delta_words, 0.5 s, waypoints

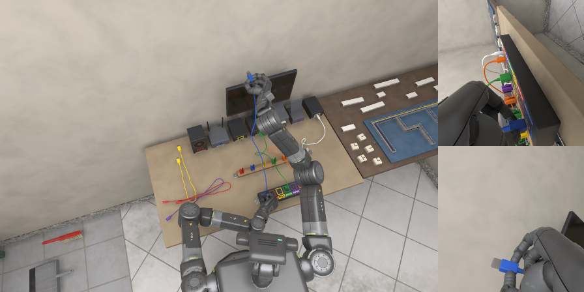R 81 858 766, -70 7 71, 72 7 69, 2, tips 18 37 106, 18 63 107, 6 45 62, -10 43 56, -22 41 51. L 185 1407 484, -19 50 85, -96 8 -26, 1, tips 13 -36 123, 16 -59 126, 7 -45 63, -10 -43 56, -22 -41 51. Base. Camera 1461, -3 88 48, 100 4 0

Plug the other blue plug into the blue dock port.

R down 1 away 2 tipaway 0 close 2t500509495i502489495m500500500r500500500l501499501 L down 5 near 1 tipaway 0 close 1t512464481i509540476r500500499l501501500 B500500500
